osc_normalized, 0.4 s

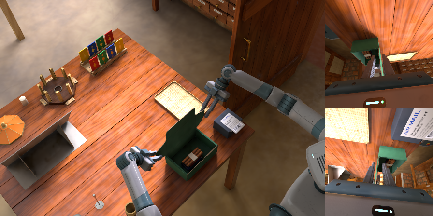R 735 -135 169, -3 67 -74, -100 -4 0, 26. L 722 211 169, 3 -67 -74, 100 4 0, 26. Base. Camera 14 688 1848, 45 -34 -83, -67 -74 -6

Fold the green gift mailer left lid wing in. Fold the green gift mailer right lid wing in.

[-0.005, 0.003, 0.000, -0.001, 0.005, 0.002, 1.00, -0.002, -0.001, 0.000, -0.001, 0.003, -0.001, 1.00, 0.000, 0.000, 0.000]
